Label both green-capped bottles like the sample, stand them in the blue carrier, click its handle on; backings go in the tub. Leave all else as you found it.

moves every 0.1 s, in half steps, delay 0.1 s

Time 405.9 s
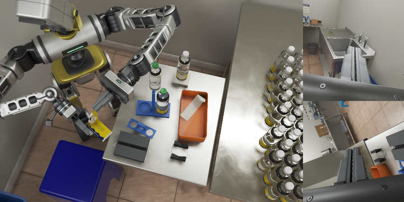C565 R440784347569539439471592526001e334759357 L456712344434500425425501566000e519727450

R496530503493500493500 L498466502
R496528503493500493500 L498464502
R496530503495500493500 L498466502
R496530503495500493500 L499464504
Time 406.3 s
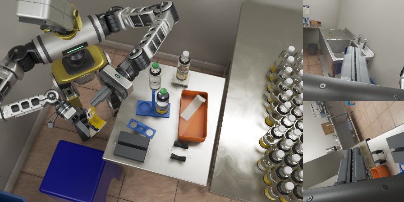C565 R439791347571532437476595521001e333766357 L456705344434500425425500566000e516723451

R496530503493500493500 L498464502
R498530502493500491500 L496464503
R498530502493500491500 L498464502
R496530503493500493500 L499464504
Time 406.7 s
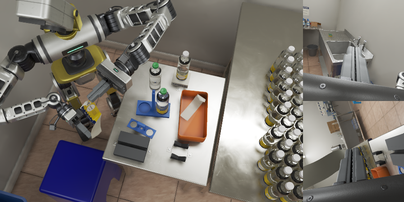C565 R438797348572525435482597517001e332773358 L455697345434500425425500566000e513720451

R496528503493500493500 L499466504
R498524502495500495500 L498472502
R498516502497500496500 L500482500
R498508502498500498500 L500490500
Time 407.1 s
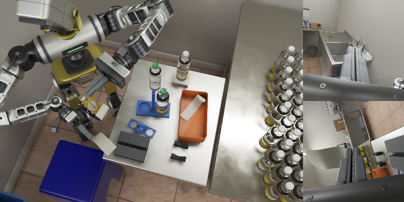C565 R438803348573519435486598513001e332778359 L455690346434500425425501566000e511717451

hold
R500500500
hold
hold
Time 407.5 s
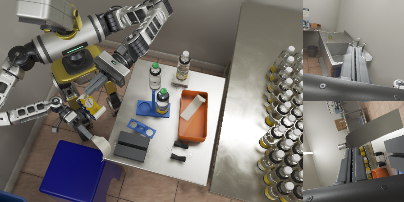C565 R438803349573518434487598512001e332778359 L455689346434500425425501566000e511717451

hold
hold
hold
hold
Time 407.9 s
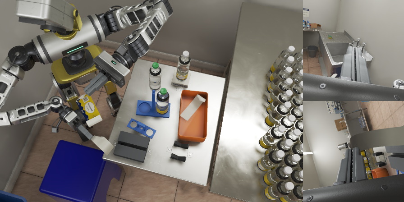C565 R438803348573518434487598512001e332778359 L455689346434500425425501566000e511717451

R500484490505502503500e501478496 L505508507500502500500
R501466480509506509500e503460491 L513514516500504500500
R501446469514508514500e503442491 L521522529500506500500
R500432462519510517500e507428491 L524530537500508500500
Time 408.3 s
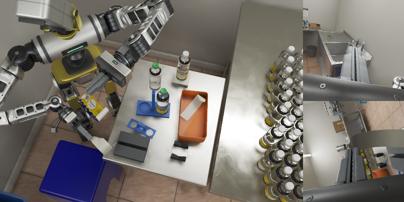C565 R438800346571522434484597516001e332774358 L456691347433500426426501567000e513718452

R498424458521512519500 L526532539500510500500
R498424460523512521500 L526532537500510500500
R498426460523512521500 L526534537500510500500
R499428464521510519500 L526532539500510500500
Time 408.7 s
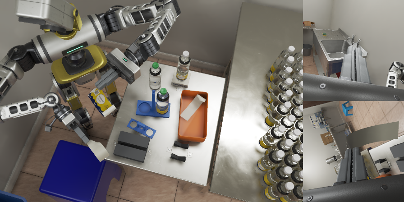C565 R438784337562541433473591531001e334758357 L461697355428500430430501572000e520724458

R500440472519508515500 L526532539502510500500e523526531
R499458480514506512500 L526530537502510500500
R498480488507504507500 L521524531500508500500
R499494496 L515518522500506500500
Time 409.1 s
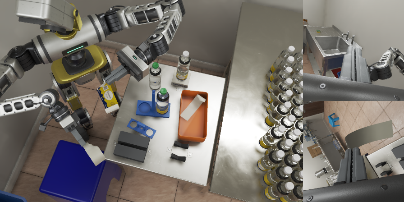C565 R437770331551557436464582545001e338747357 L468705364423500436436500577000e526732465

L506510511
L500504502
hold
hold
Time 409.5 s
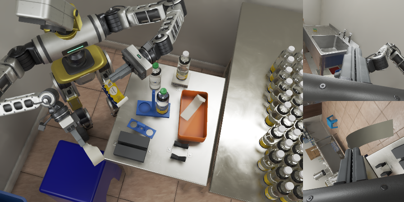C565 R437770331551558436464582545001e338747357 L469707367422500438438500578000e527734466

hold
R500500500 B500500502
B500500510
B500500522
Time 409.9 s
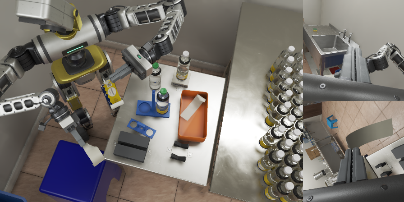C565 R438770331551558436464582545001e340747356 L469707367422500437437500578000e527734467

L502500502 B500500535
R504500501 B500500546
L502500502 B500500556
L502500502 B500500564
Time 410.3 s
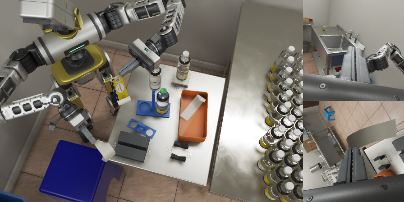C565 R450770334557558441460582542001e349747351 L478707373428500430430500572000e526734478

B500500571
B500500575
B500500577
B500500576
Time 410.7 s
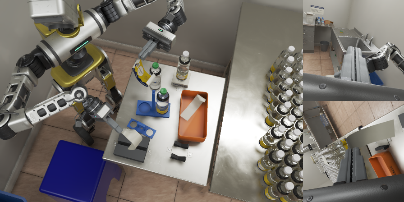C565 R480770349569558456451582531001e381747340 L498707393447500415415500553000e518734510

B500500574
B500500570
B500500564
B500500556
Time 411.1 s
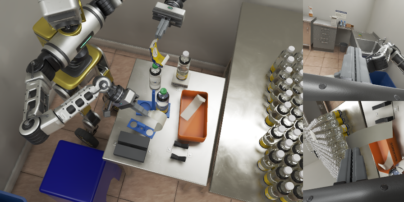C565 R500770365576558470446582521001e402747338 L509707412464500407407500536000e509734527

B500500546
B500500535
B500500523
B500500510
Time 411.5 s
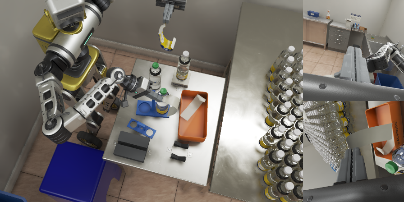C565 R513770380579558482444582513001e420747338 L515707428478500402402500522000e498734542

R497500496 L499500496
hold
hold
hold
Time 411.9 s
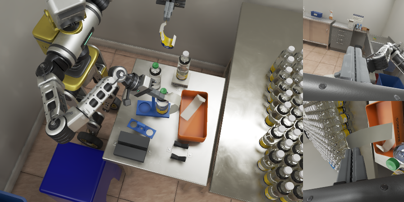C565 R514770381580558483444582512001e421747338 L516707429480500402402500520000e497734543

hold
R502500500
R512502498500494500500
R526506498500484500500
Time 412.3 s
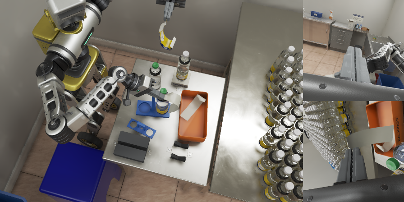C565 R515770381580558483444582512001e421748338 L516707429480500402402500520000e497734543

R544510495500476500500
R556512494500470502500
R560514495500466502500
R560514495500466500500
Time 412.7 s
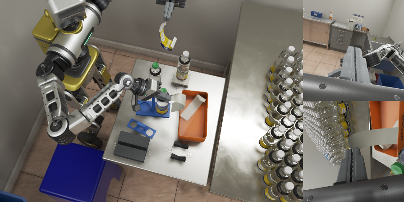C565 R525773380581559499441581501001e423751338 L516707429480500402402500520000e497734543

R558514495498466500500
R558514495498464500500
R558512493500464500500
R558512493500466500500
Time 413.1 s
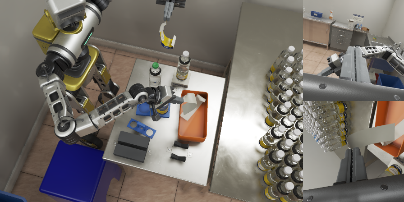C565 R536775379579559517442581488001e428754340 L516707429480500402402500520000e497734543

R556514494498466500500
R556514494498466500500
R558514493498466500500
R556514494498468500500
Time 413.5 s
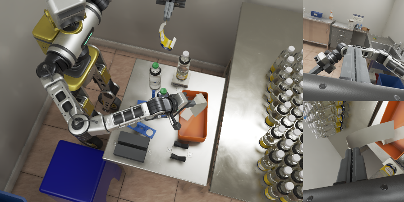C565 R550779378570560539447580472001e443761349 L516707429480500402402500520000e497734543

R543512493498474500500
R532508495498480498500
R516504496500490498500
hold
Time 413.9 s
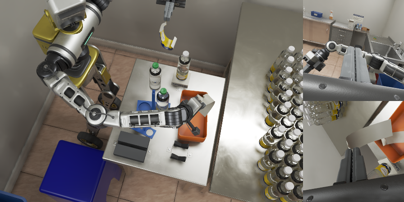C565 R558781377562560551453580462001e454762360 L516707429480500402402500520000e497734543

hold
hold
hold
hold
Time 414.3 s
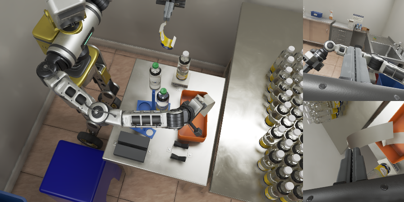C565 R559781377562560551453580462001e454762359 L516707429480500402402500520000e497734543

hold
hold
hold
hold
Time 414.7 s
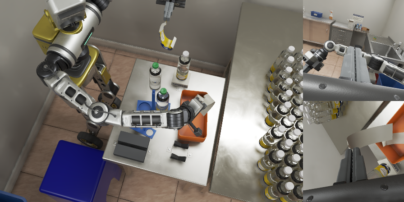C565 R559781377562560550453580462001e454762359 L516707429480500402402500520000e497734543

hold
hold
hold
hold
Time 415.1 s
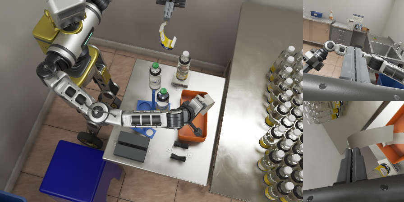C565 R559781377562560550453580462001e454762359 L516707429480500402402500520000e497734543

hold
hold
hold
hold
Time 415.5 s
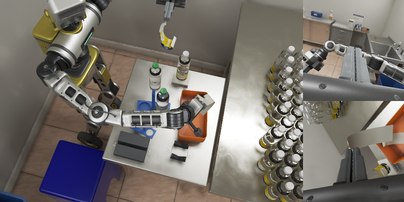C565 R559781377562560550453580462001e454762359 L516707429480500402402500520000e497734543

hold
hold
hold
hold
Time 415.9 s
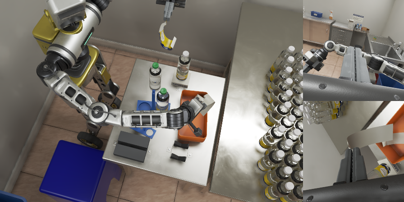C565 R559781377562560550453580462001e454762359 L516707429480500402402500520000e497734543

hold
hold
hold
hold
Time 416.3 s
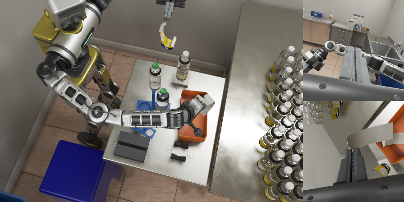C565 R559781377562560550453580462001e454762359 L516707429480500402402500520000e497734543

R500502500498498500500
R493508497498494502500
R485516494498490502500
R476530489496484503500
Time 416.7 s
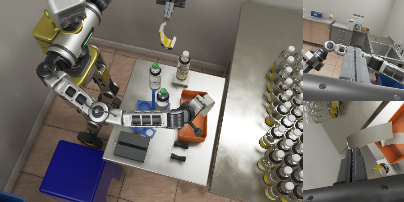C565 R558782377561561551454580461001e454762360 L516707429480500402402500520000e497734543

R470538486495480505500
R474546488497482505500
R481550495498486502500
R490556500498492502500e498520498
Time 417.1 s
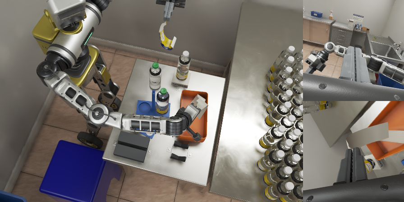C565 R552791374552564557457577453001e454766359 L516707429480500402402500520000e497734543

R498560502e498522500
R501562504e498528500
R501562508
R502554514
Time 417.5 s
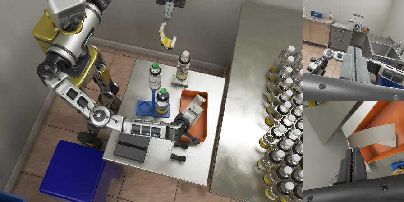C565 R551802375550564558458577451001e454770359 L516707429480500402402500520000e497734543

R503548522
R506544527
R507542531
R507540531
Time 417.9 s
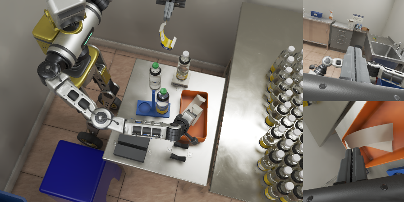C565 R552813379550564558458577451001e454776360 L516707429480500402402500520000e497734543

R505540532
R505536532
R505530532
R505524530
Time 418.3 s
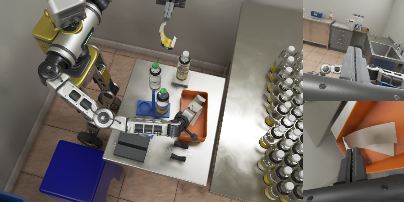C565 R553822387550564558458577451001e454782363 L516707429480500402402500520000e497734543

R504520528
R504514524e503502506
R503510518e500496502
R501504508
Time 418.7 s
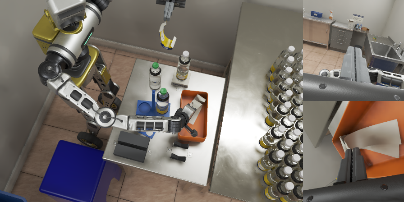C565 R554826392550564558458577451001e455783364 L516707429480500402402500520000e497734543

hold
hold
hold
R500500500500500500535
hold
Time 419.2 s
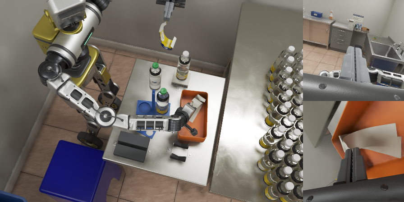C565 R554826393550564558458577451002e455783364 L516707429480500402402500520000e497734543

hold
hold
hold
hold
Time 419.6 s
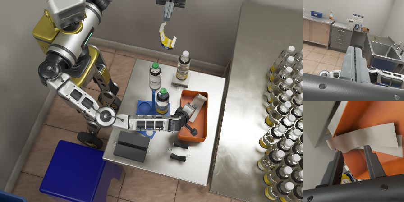C565 R554826393550564558458577451036e455783364 L516707429480500402402500520000e497734543

R500498500
R496482501
R494462501
R492438501
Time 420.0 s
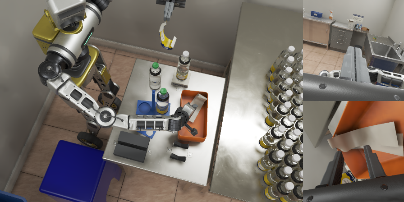C565 R554825393550564558458577451036e455782363 L516707429480500402402500520000e497734543

R490422502502502498500
R488418490507514491500
R484424474512526484500
R482430458518540475500e418490428
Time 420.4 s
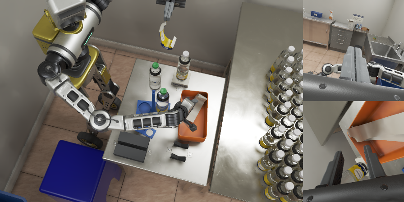C565 R552810393554562557458579455036e450777356 L516707429480500402402500520000e497734543

R480436448521548468500e411488431
R475442455519542467500e421486445
R473444466513532468500e433480460
R467442471507524467500e438472467 L500502500
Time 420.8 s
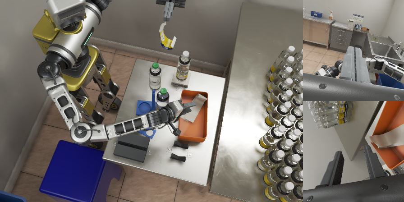C565 R547794382583538540468593480036e430773340 L516707429480500402402500520000e497734543

R448426478498510458500e429500470 L497508496500502500500
R427410485488500447500 L495516491500504500500
R417404486481498442500 L492524485500506500500
R415402487479498442500 L489532481500506500500
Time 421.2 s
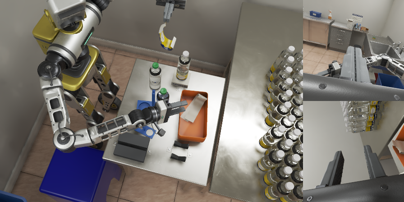C565 R537780377593513534494598479036e417775335 L515709428478500402402500522000e498734543

R417402488477496443500 L489534481500508500500
R422404496473492443524 L489534481500508500500
R440416515466484449500 L489536481500508500500
R457428537457476456500e493452491 L489536483500508500500
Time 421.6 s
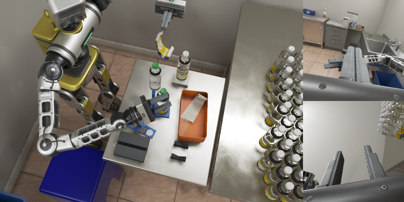C565 R518759375590480538535586464038e400781334 L513716424473500404404500527000e501738540

R467436552450468461500 L491534483500508500500
R473444559444466466500 L489534481500508500500
R475448560442464466500 L489534481500508500500
R475450560444464464500 L489532483500508500500
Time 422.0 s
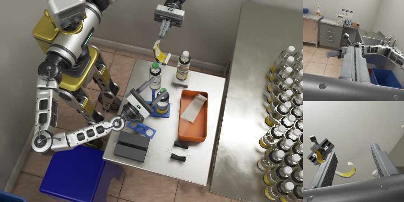C565 R510745385571473565567555450060e402769332 L511723420467500406406500533000e503742537

R473450561444464464500 L492526487500506500500
R474454555447468468500 L495520491500504500500
R478462544456474474500
R486474530469480480500
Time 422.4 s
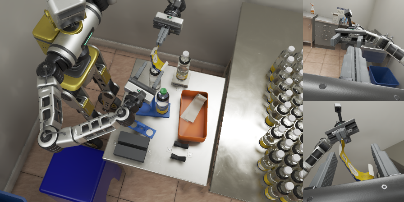C565 R504733399544493590590510457060e414757334 L509729417463500407407500537000e506745535

R492488515484490490500 L500500500
hold
hold
hold
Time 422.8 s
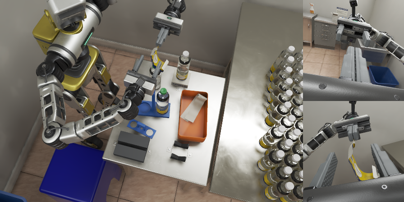C565 R503731402537500593593500463060e416755335 L509729417463500407407500537000e506745535

hold
hold
hold
hold
